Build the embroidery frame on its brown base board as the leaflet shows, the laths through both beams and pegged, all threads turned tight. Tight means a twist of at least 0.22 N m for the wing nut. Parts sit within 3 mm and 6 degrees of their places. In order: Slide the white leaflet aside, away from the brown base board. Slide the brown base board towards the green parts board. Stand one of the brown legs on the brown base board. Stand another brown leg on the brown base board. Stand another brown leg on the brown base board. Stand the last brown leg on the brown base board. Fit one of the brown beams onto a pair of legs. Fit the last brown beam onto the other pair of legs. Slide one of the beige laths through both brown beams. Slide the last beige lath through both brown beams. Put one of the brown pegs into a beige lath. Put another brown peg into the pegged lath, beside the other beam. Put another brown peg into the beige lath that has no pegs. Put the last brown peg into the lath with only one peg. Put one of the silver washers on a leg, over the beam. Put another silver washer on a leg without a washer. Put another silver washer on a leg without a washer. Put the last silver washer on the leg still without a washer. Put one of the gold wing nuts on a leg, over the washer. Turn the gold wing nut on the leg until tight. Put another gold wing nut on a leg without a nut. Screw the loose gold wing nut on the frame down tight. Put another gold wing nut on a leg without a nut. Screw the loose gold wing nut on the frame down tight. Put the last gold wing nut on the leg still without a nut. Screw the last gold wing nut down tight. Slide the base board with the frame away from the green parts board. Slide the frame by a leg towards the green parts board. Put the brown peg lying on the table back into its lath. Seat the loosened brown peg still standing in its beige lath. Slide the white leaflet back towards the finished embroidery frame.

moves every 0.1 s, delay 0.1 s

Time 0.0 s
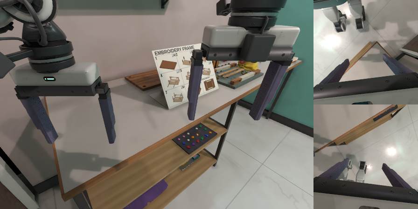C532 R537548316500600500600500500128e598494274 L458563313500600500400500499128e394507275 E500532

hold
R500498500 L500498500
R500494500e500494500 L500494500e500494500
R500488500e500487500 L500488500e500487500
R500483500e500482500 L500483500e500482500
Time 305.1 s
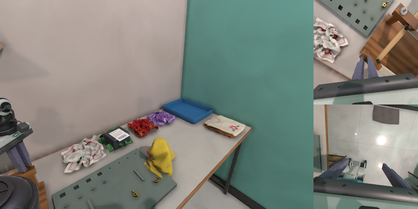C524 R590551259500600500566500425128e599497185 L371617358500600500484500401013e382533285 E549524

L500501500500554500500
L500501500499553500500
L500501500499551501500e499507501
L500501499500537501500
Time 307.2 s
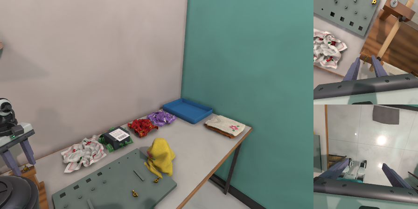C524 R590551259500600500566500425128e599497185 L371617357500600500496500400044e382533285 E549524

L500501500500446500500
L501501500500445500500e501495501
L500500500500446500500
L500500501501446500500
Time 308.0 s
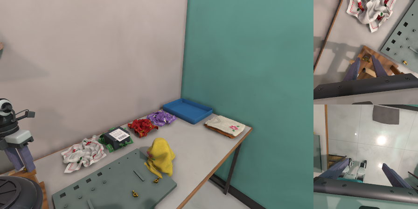C524 R590552259500600500566500425128e599497185 L370618358500600500600500495044e384528287 E549524

L500500500500446500500
L500500500500446500500e503492502
L500499500500446500500
L500499500500446500500
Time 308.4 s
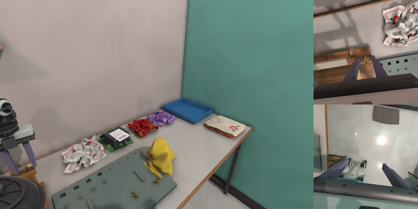C524 R590552259500600500566500425128e599497185 L371618358500600500571500571044e385525289 E549524

L500500500500446501500e504491504
L500500500500446501500
L500500500500445500500
L500500500500445500500e505490506
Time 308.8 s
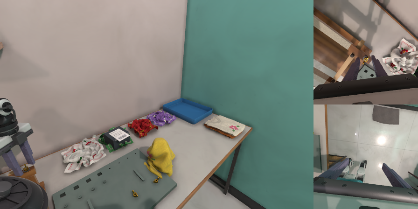C524 R590551259500600500566500425128e599497185 L371618357500600500495500600044e387520291 E549524

L500500500500446500500
L500500500500446500500
L500500500500446500500e507490508
L500500500500448500500
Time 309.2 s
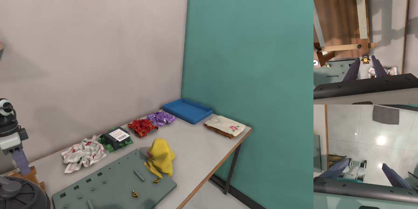C524 R590552259500600500566500425128e599497185 L370618358500600500422500563044e390515294 E549524

L500500500500455500500
L500500500500474500500
L501500500500492500500
hold
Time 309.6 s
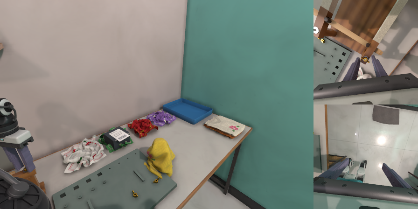C524 R590552259500600500566500425128e599497185 L370618358500600500401500515044e392512297 E549524

L500500500500500500460
L499500500500500500460
L500500500500500500460
hold
L500500500500500500471
